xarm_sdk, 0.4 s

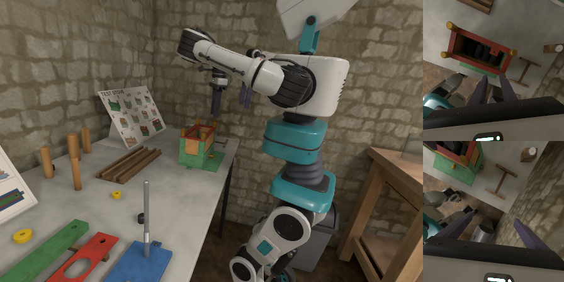R 383 -251 246, 3 3 -100, 62 -79 -1, 122. L 423 -14 217, 1 0 -100, 76 -65 0, 34. Base. Camera -89 823 430, 49 -80 -34, -83 -55 10
right.set_servo_cartesian([383.4, -251.3, 246.5, -179.7, -2.3, 38.0])
right.set_gripper_position(808)
left.set_servo_cartesian([423.0, -13.7, 217.4, 179.8, -0.2, 49.7])
left.set_gripper_position(224)
base.move(0.0, 0.0, 0.0)

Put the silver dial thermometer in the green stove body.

right.set_servo_cartesian([480.2, -229.6, 209.5, -180.3, -7.4, 30.7])
left.set_servo_cartesian([390.0, 76.4, 235.0, 180.0, -0.1, 49.7])
